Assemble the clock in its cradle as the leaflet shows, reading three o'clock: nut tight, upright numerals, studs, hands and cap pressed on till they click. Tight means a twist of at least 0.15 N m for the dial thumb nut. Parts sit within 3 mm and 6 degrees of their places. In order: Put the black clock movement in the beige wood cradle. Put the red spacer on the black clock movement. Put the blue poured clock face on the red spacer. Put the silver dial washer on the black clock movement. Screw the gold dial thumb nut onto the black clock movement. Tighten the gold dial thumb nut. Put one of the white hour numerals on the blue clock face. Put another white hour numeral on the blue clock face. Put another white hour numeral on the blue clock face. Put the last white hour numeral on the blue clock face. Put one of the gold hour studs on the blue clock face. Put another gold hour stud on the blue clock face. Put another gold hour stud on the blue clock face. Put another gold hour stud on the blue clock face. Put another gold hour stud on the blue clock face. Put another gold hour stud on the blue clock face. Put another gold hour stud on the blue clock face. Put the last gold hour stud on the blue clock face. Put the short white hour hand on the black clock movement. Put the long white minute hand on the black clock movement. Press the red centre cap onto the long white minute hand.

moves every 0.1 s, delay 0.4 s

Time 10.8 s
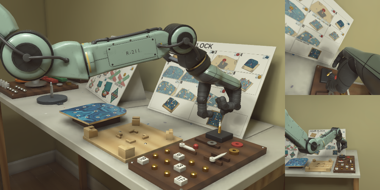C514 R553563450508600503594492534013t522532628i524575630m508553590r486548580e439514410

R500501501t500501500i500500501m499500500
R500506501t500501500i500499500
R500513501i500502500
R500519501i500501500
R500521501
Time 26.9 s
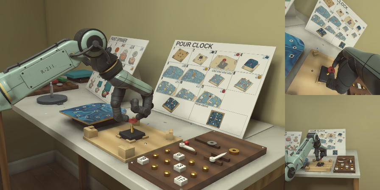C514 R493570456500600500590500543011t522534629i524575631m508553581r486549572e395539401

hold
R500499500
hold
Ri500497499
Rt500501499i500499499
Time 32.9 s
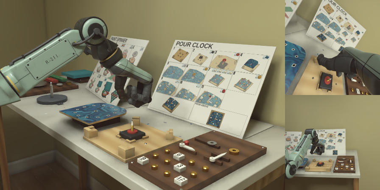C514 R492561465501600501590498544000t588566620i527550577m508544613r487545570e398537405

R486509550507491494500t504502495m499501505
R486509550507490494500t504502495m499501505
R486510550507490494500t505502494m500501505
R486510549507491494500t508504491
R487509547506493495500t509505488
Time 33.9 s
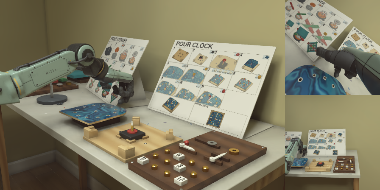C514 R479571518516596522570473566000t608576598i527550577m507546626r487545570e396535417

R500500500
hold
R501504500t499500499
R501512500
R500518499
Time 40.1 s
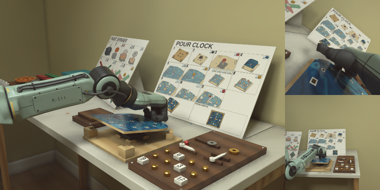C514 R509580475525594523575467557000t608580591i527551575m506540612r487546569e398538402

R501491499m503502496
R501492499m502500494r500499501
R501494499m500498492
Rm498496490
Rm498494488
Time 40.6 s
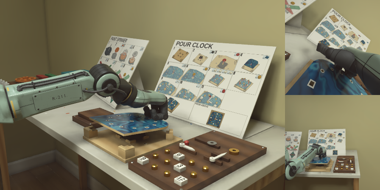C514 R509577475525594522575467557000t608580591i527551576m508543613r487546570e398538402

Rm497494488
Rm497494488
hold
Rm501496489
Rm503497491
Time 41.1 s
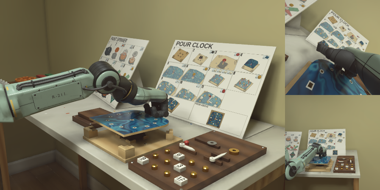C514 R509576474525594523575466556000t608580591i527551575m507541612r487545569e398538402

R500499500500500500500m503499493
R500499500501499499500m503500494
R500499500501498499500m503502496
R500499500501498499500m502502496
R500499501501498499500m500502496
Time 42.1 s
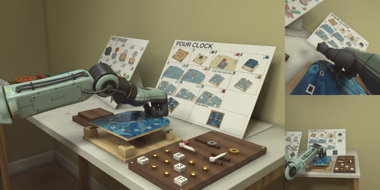C514 R509575475527593527572462558000t608580591i527551576m508542614r487545570e397538401

Rm499494488
Rm502494488
Rm503496490
Rm503497491
Rm503499493
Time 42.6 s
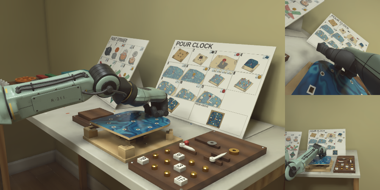C514 R509575475527592527572462558000t608580591i527551575m505540611r487545569e397538401

Rm503501495
Rm501502496
Rm499503497
Rm497502496
hold
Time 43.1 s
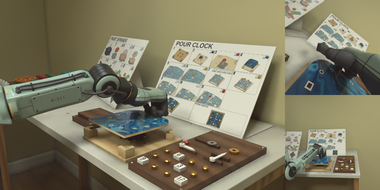C514 R509575475527592527572462558000t608580591i527551575m509540612r487545569e398538401

Rm498499493
Rm498496491
R500501500m500494489
Rm502493488
R499502500499500501500m503494487
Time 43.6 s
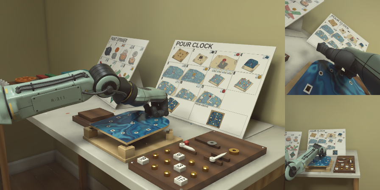C514 R509575475527592527572462558000t608580591i527551576m506543614r487545570e398538401

R499503500m504495488
R499503500499500501500m504496490
R500503500499500502500m502498492
R500503500m500500494
R500503500498500501500m497502496
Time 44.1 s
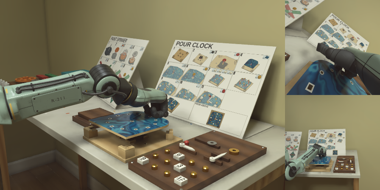C514 R509577475526593526572463558000t608580591i527551575m508539611r487545569e398538402

R499503500498499501500m497503497
R499503500499499502500m497503497
R500503499499500502500
Rm500500494
R500501500m502497492
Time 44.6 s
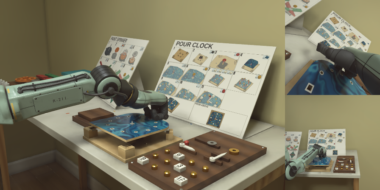C514 R509578475525594525573465559000t608580591i527551575m507540613r487545570e398538402

Rm503495489
Rm503494488
Rm504494488
Rm503494488
Rm501495489
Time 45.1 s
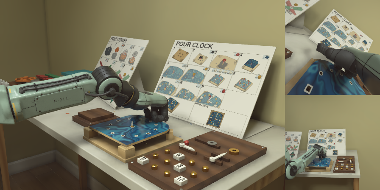C514 R508580475523594524573467560000t608580591i527551576m507542613r487545570e399537402

Rm498497491
Rm497499493
Rt503497499i500500501m500500499r500500501
R501499500
R501499500500499499500t503497499
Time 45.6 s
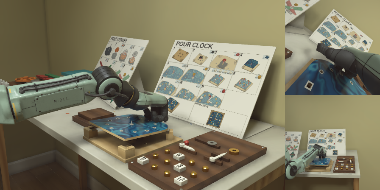C514 R508580475523594524573467560000t608580591i527551575m508539611r487545569e399537402

R501500500t502497500m501499496
R501500500501500499500t502497500
R501500501m500499497
R500501500
R500502500500499500500
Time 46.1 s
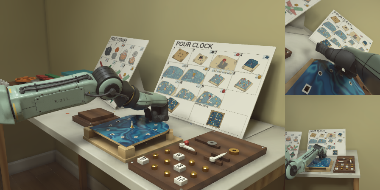C514 R509580475524594524572466560000t611577590i527551575m508540614r487545570e399537402

R500502500m500498497
R500501500
R500501500
hold
R500501500
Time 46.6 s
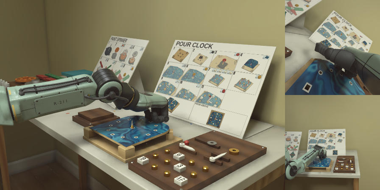C514 R509581475524593526572465560000t612575590i527551575m508540614r487545570e399537402

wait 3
R500501500
R500501500499500501500
R500502500
R500501500499500501500
R500501500
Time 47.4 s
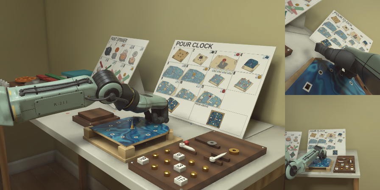C514 R509581475525593526572465560000t612575590i527551576m508539613r487545570e399537402

hold
hold
hold
Rt501499500m500500499
hold
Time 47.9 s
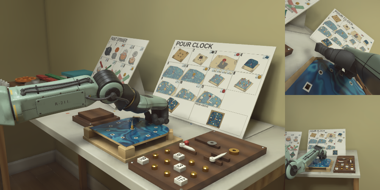C514 R509582475523594524572466561000t612575590i527551575m508539613r487545570e400537402

R503500502
R507500506
R513500511t501499500
R516498513
R515491508
R511483501
R510474494
R510468492m500500501
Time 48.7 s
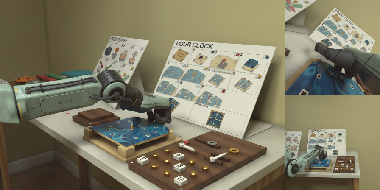C514 R513582479523594524572466561000t614574590i527551576m508539613r487545570e405535405

R509473493
R506483496
R503492498
hold
hold
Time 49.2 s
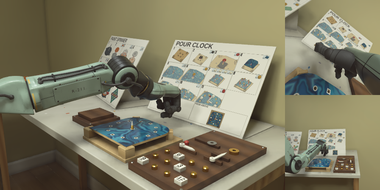C514 R519570478523594524572466560000t614573590i527551576m508539613r487545570e410533406

hold
Rt501497503i500497504m500500499
Rt496477521i500493530m500501496r500500501
Rt477452544i499513562m500504490r500501503
Rt443435551i496559567m500509483r500501505
Rt417439535i495571541m500510485r500501506
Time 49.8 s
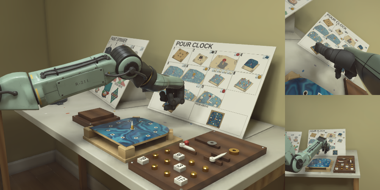C514 R521567477523594524572467561000t614573590i527551576m508539613r487545570e411533406

Rt430462513i494556508r500502505
Rt459479499i496527495m500503497r500502505
R498503498499500501500t478479494m500503497
Rt482477493m500502497
Rt483475492
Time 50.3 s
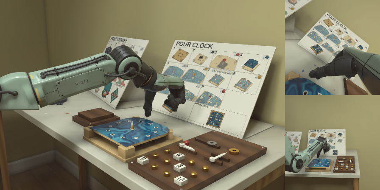C514 R521566477524594525572466560055t548504650i523607653m508549594r487546576e411533407

Rt484473490
R498505495t491485496i499501500
R499501491t497496498i499497500
R502497486498498501500t500501498i500494500
R510496477497498502500t499502498i500491500
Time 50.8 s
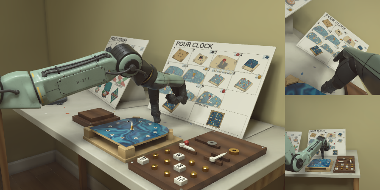C514 R521565478523594525573466559067t521500650i520619650m508552590r487548580e411532407

R519498469495499504500t500504499i500491500
R525501463493500506500t500509500i500490500
R528502460491500508500t500509496i500490496
R528502458491500509500t500510490i500490491
R528502458491500509500t501509485i501491486
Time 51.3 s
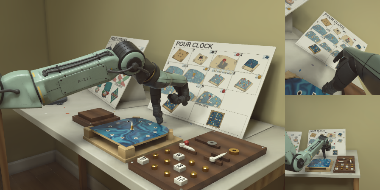C514 R524564470521595522573470561060t519503649i520611650m508552590r487548580e415531405

R527502460491500507500t501506487i502492484
R525502463492500506500t502506489i502492489
R519502472495500504500t502508494i502491495
R512500481497500502500t501510497i501490499
R506500490t500510499i500495500
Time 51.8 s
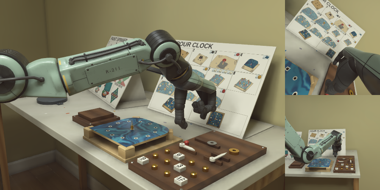C514 R539566448506600507576491564035t520519637i520593638m508552590r487548580e434520402

Rt500506500i500496500
Rt500495500i500498500r500500499
Rm500500499
Rt500499500m500501500r500501500
Rt500504500
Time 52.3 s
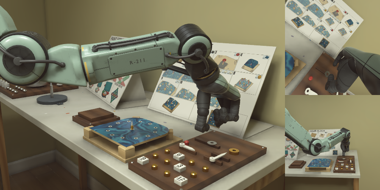C514 R546567436500600500576500565016t522531629i523581630m508552590r487548580e441514400

R500501500
R500506500t500500499i500499500
R500513500t501500500m500500499r500500499
R500518500t500503500i500500501m500499500r500499500
R500520500t500501500i500499500m500499499r500499499
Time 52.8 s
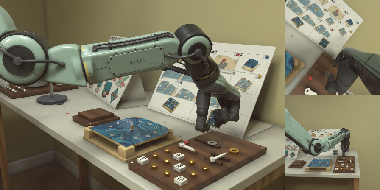C514 R546567436500600500576500565017t522530629i523579630m508553590r487549580e441515400

R499516500t500501500i500501500m500500501r500500501
R499510500t500501500
R500505500i500501500
hold
hold
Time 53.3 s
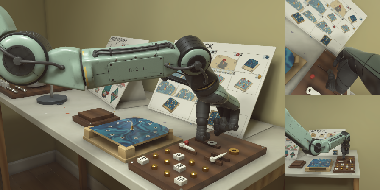C514 R546575436500600500576500565014t522532629i523578631m508552589r487548579e441515400

hold
Rt500503500i500496500
Rt500505500i500495500
Ri501495500
Ri501495500
Ri501495500
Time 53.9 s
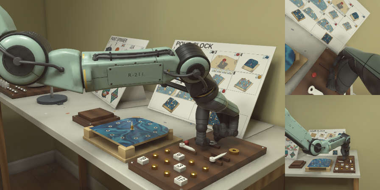C514 R546577436500600500576500565014t522533629i523579631m508553590r487549580e441515400

Rt500498499i500499499r500500499
Rt500501498i500498498m500500497r500500497
Ri500498498m500499496r500500496
R500498500t500504499i500497499r500500496
R500494500m500500496r500500497
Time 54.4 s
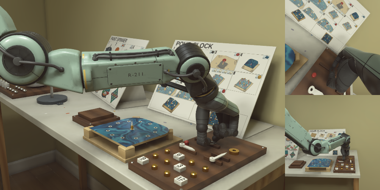C514 R546577436500600500576500565007t522536629i524573631m508553590r487549580e441515400

R497491501i501496499m500500496r500500497
R492490503t501504499m500500496r500500497
R483491507m500500496r500501497
R471493511m500500496r500501497
R462494514
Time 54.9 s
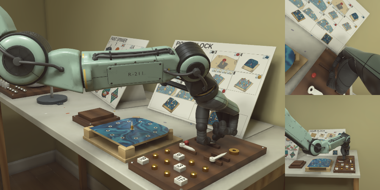C514 R546575436500600500576500565007t522536629i524573631m508552585r487549575e440515400

R457495516t500504498m500501498r500501498
R454495518
R454495518
R454495518
R454495518
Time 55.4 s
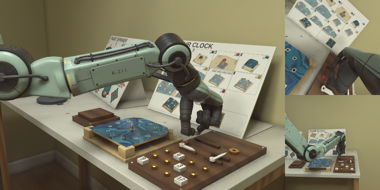C514 R531571441501600500576499565007t523537629i524573631m508552579r487550571e426526401

R455495517
R458495516
R465496514
R475498510
R486500505
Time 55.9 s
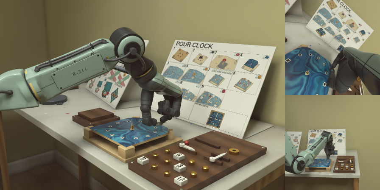C514 R506567451501600500576499565007t522537629i524573631m508553578r487551570e406535401

R495501502
hold
R500500500500500501500
hold
hold
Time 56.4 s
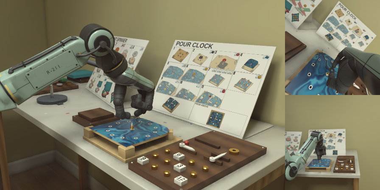C514 R492566456501600500576499565007t522537629i524573631m508553578r487551570e398538401

R501505499
R501511498
R500514499
R500513500
R500511500
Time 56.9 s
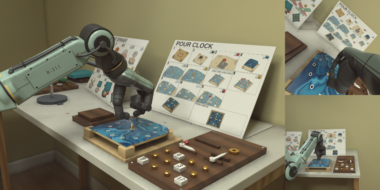C514 R492566457500600500576500565007t522537629i524573631m508553578r487551570e398538401

R500508500
hold
R500501500
hold
hold
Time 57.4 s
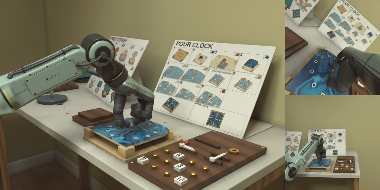C514 R492573456500600500576500565007t522537629i524573631m508553578r487551570e397538400

Rt500503499
Rt500501500i500499500
Rt500499500i500501500
hold
Rt500499500i500502500
Rt500496500i499505500m500499505r500499504
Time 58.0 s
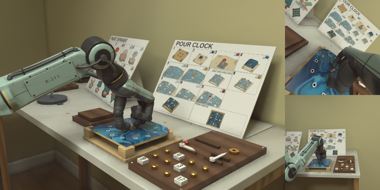C514 R492574456500600500576500565007t522536629i524573631m508553578r487551570e396538400

Rt500492501i499508499m500500507r500499506
Rt500493500i499508499m500500507r500499507
Rt500497500m500500506r500499506
Rm500500504
R500499500m500500503
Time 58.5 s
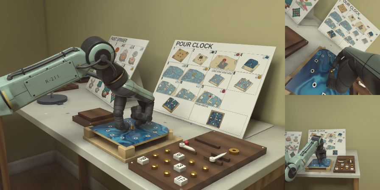C514 R492574456500600500576500565014t522532629i524579631m508552582r487550573e396538400

R501494499r500500501
R505489497500501500500
R516490492500504500500
R529495487500507500500
R540498481500510500500
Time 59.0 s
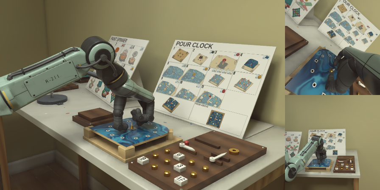C514 R493573456500600500576500565020t522529629i523584630m508553589r487549579e397538400

R546498478500514500500
R548498477500516500500
R548498477500517499500
R548498476499518499500
R549498476499519499500
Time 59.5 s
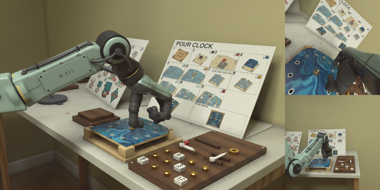C514 R509570448499600500586500552020t522529629i523584630m508553589r487549579e408535401

R549498477500518499500
R548498477500517499500
R546498478499515498500
R543498480499512498500
R533498484499509499500
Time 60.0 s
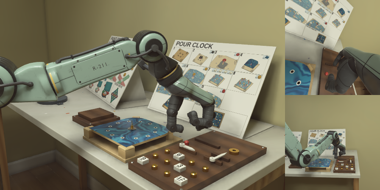C514 R536569435499600501598501521020t522529629i523584630m508553589r487549580e426525403

R522498490500505499500
R510499495
hold
hold
hold
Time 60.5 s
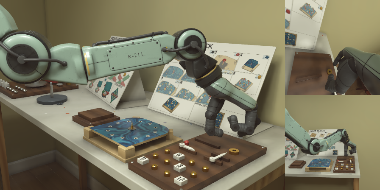C514 R556568425499600500600501501020t522529629i523584630m508553589r487549580e442513403

R501507500
R501514499
R501519499
R500521500
R500517500
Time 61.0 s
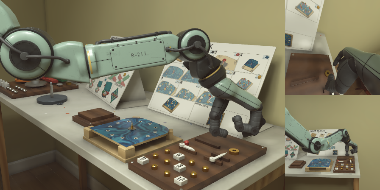C514 R557569425500600500600500501020t522529629i523584630m508553589r487549580e443513403

R500510500
R500504500
hold
hold
Rt500502499i500499500
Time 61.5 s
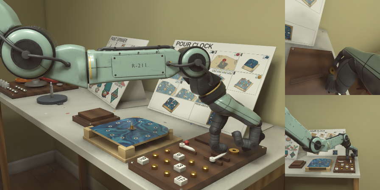C514 R557578425500600500600500501020t522529629i523584630m508553589r487549580e443512403

Rt500505500i500495501
Rt500505500i500495500
Ri501495500
Ri501495500
Rt500501500i501495500
Rt500502500i500495500
Ri499500500
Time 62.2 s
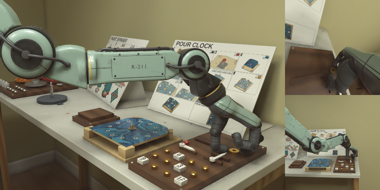C514 R557579425500600500600500501013t522533629i523579631m508553589r487549580e443512403

Rt500501499i500498499
Rt500503498i501496498m500500497r500500497
Rt500504498i501494497m500500496
R500496499r500500496
R499492500t501506498i501494498m500500496r500500497
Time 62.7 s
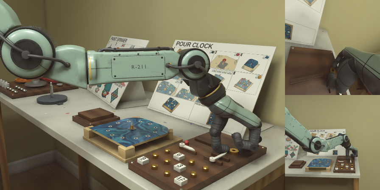C514 R557578425500600500600500501009t522535629i524575631m508553589r487549580e443512403

R494490503500499500500t501505498i501495499m500500496r500500497
R487490507500496500500t500503499i500497500m500500496r500500497
R476492512500491500500m500500496r500501497
R467494516500487500500r500501497
R464495517500484500500t501504498i501496498m500501497
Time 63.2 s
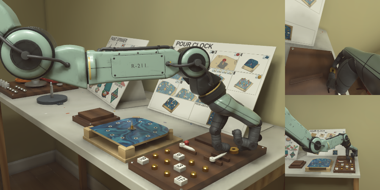C514 R557576425500600500600500501008t522536629i524573630m508553584r487549575e442514403

R465495517500483501500r500501497
R467496517500482501500t501505498i501495498m500501498
R470496516500482501500t501506497m500500498r500501498
R471496515500482501500r500501499
R471496514501482501500m500500499
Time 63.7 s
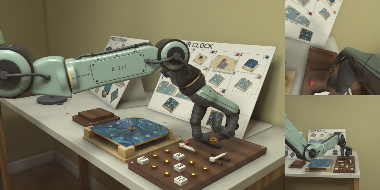C514 R541572432501600500597499523008t522536629i524573631m508553578r487550570e428525402

R470497514501482501500i501495497
R471496514500482501500
R471496515500482501500
R470496516500483501500
R468496516500483501500
